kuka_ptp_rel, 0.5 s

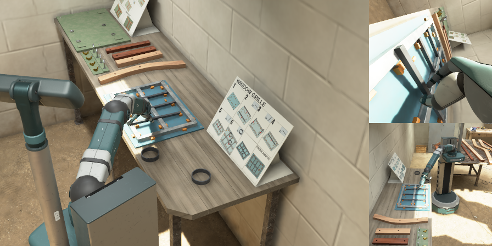R joints 51 71 55 4 -37, 551 -629 30, -9 -46 -88, 92 -38 10, 9, tips 14 29 124, 16 64 125, 6 44 69. Torso joints 688. Base. Camera -977 522 1431, 60 -53 -60, -67 -75 0

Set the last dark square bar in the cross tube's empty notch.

PTP_REL {A1 -0.28, A2 -0.32, A3 0.71, A4 -0.21, A5 0.34}
GRIP(2.8)
SET_thumb({thumb_x 0.9, thumb_y 4.7, thumb_z 0.0})
SET_index({index_x 0.2, index_y -4.8, index_z 0.0})
SET_middle({middle_x 0.1, middle_y -0.3, middle_z 5.5})
